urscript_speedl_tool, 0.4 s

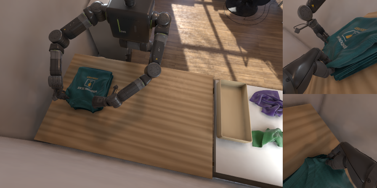R -563 983 403, 31 95 3, -94 31 -10, 0, tips 16 39 125, 21 53 126, 1 51 126, -13 47 121, -28 49 109. L -325 985 364, -31 95 5, 94 31 -17, 4, tips 15 -33 125, 21 -53 126, 4 -51 127, -12 -48 122, -27 -49 110. Base. Camera 1070, -1 92 40, 100 1 0

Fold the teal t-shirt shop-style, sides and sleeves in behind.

speedl(in_tool([-0.004, -0.016, -0.051, -0.02, 0.06, -0.02]), a=5) # right
rq_move(255) # right
set_thumb([0.000, 0.000, 0.000]) # right
set_index([0.000, 0.000, 0.000]) # right
set_middle([0.000, 0.000, 0.000]) # right
set_ring([0.000, 0.000, 0.000]) # right
set_little([0.000, 0.000, 0.000]) # right
speedl(in_tool([0.007, -0.014, -0.050, 0.00, -0.06, 0.02]), a=5) # left
rq_move(255) # left
set_thumb([0.002, -0.011, -0.005]) # left
set_index([-0.002, 0.007, -0.002]) # left
set_middle([-0.001, 0.003, -0.002]) # left
set_ring([0.000, 0.000, 0.000]) # left
set_little([0.000, 0.000, 0.000]) # left
set_base([0.000, 0.000, 0.000])
